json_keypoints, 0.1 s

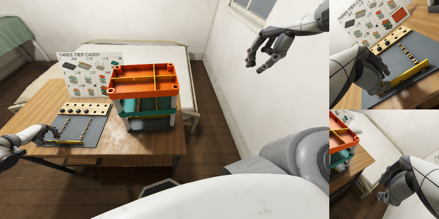R 364 -401 421, 1 1 -100, 100 -1 1, 19, tips 16 33 134, 26 68 135, 6 68 136, -10 43 71. L 530 437 66, 9 -4 -100, -94 32 -10, 13, tips 16 -36 134, 26 -65 135, 7 -65 135, -11 -44 71. Base. Head -17 52. Camera 125 -22 627, 59 -18 -78, -30 -96 0
{"right": {"points": [362.9, -402.0, 540.6, 344.2, -401.1, 420.5, 383.4, -401.6, 420.8], "thumb": [15.6, 32.8, 134.2], "index": [25.5, 67.8, 135.2], "middle": [6.5, 68.5, 135.7], "ring": [-10.3, 42.9, 71.3]}, "left": {"points": [519.1, 441.7, 185.8, 514.7, 442.3, 64.8, 545.5, 431.8, 68.0], "thumb": [16.2, -36.2, 134.1], "index": [25.8, -65.1, 135.0], "middle": [7.2, -65.2, 135.1], "ring": [-10.7, -43.6, 71.0]}, "base": [0.0, 0.0, 0.000], "head": [-0.301, 0.901]}

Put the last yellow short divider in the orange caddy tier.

{"right": {"points": [362.5, -402.2, 540.6, 343.9, -401.2, 420.4, 383.0, -401.7, 420.7], "thumb": [15.6, 33.5, 134.5], "ring": [-10.3, 42.9, 71.4]}, "left": {"points": [518.5, 441.0, 178.3, 514.2, 441.8, 57.3, 545.1, 431.4, 60.6], "thumb": [16.1, -36.2, 133.9], "middle": [7.2, -65.4, 135.0], "ring": [-10.7, -42.9, 71.2]}, "base": [0.1, 0.0, 0.000]}
